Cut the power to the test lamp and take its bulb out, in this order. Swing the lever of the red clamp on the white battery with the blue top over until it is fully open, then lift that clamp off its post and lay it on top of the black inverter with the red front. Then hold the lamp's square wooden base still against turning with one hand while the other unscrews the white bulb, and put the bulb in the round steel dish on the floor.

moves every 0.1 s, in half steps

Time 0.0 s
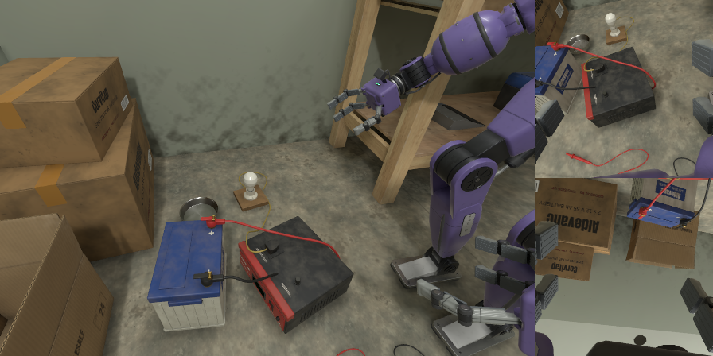C539 R558591433419553474528496404128e653496415 L575594311462548579591504541128e649507296

hold
E505490
E516468
E527444
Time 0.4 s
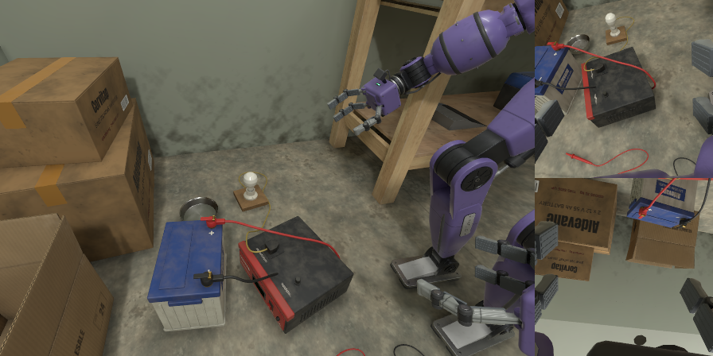C539 R558591433419553474528496404128e653496415 L575594311462548579591504541128e649507296

E532434
E526446
hold
hold
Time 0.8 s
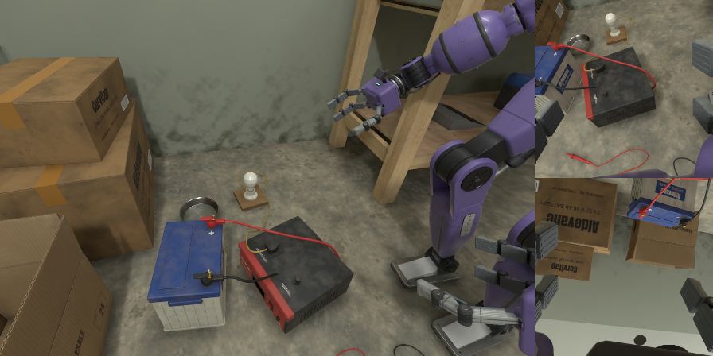C539 R558591433419553474528496404128e653496415 L575594311462548579591504541128e649507296

hold
hold
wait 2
R498500498500500500460 L498498500502500498460
R487496487502494502460 L486482499508496494460
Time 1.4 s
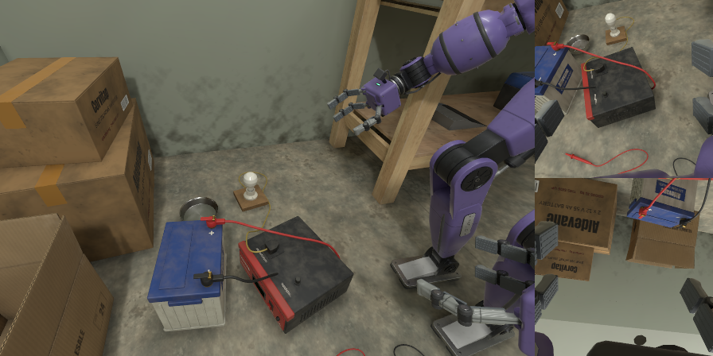C539 R558591432419553474528496404128e653496415 L575594311463548579591503541128e649507295

R471492475504486506460 L470464499515490489460
R452488460508480510500 L454448498523486481500
R438484447509474512460 L442436497531484475460
R425474435513464517466 L436426497535484472460
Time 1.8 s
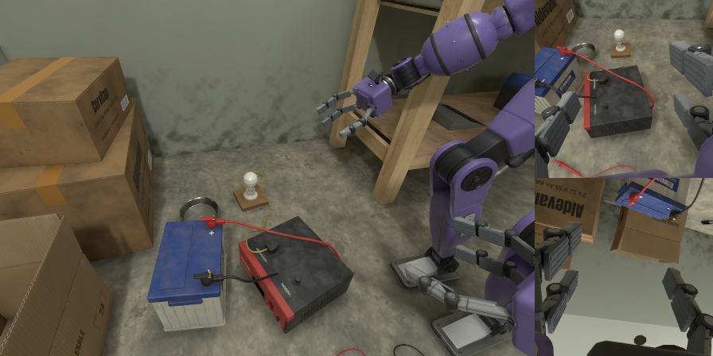C539 R548589424420549465541503409088e648498416 L565583310461540583585483549088e645507295

R415468424517458519500 L432422497535484472464
R409464420519456521500 L432422497535486470500
R411462420521454523500 L432422495537486470500
R413458424523454525500 L432422495537488470500
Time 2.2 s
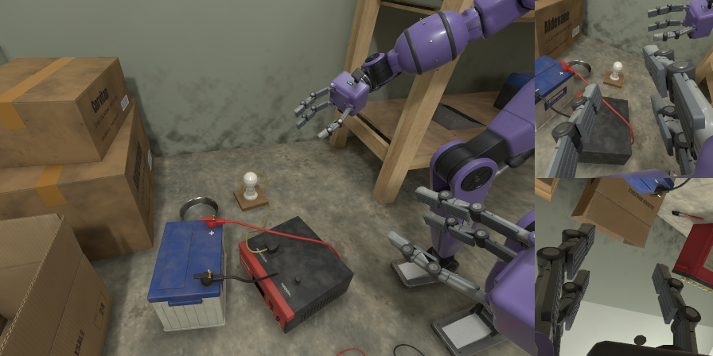C539 R528581407428543446567524430070e635502420 L550566309458526587572450549052e637508294

R413456426527452527500 L434422497537490470500
R411452428531448529500 L434422497537490468500
R409450432535446530500 L434424497537492468500
R408448442539444532500 L436428497535494470500
